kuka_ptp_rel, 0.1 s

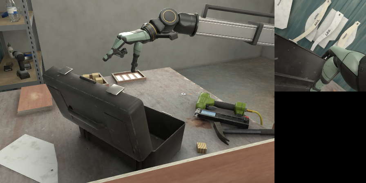R joints -73 98 216 207 38 -40 -42, 250 972 337, -6 49 -87, -12 86 50, 71, tips 15 -12 123, 15 105 124, 6 43 76, -10 40 71. Torso joints 554. Camera -423 1183 578, 83 -34 -44, -38 -93 0

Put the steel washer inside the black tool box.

GRIP(71.9)
SET_middle({middle_x -0.1, middle_y 0.5, middle_z -0.9})
SET_ring({ring_x 0.1, ring_y 0.3, ring_z -1.8})
